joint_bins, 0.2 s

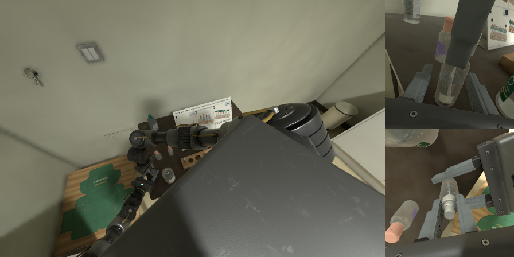R joints 40 1 -54 60 -81 -58 109, 465 -43 91, 1 0 -100, -30 95 0, 21. L joints 22 6 -76 41 7 33 -151, 468 -48 38, 45 -86 -22, -89 -46 0, 53. Torso joints 929. Base. Head -44 54. Camera 102 -51 864, 42 -41 -81, -70 -72 0

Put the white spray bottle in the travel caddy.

131 128 122 128 128 133 133 29 128 129 128 129 128 128 128 134 128 128 128 128 128 128
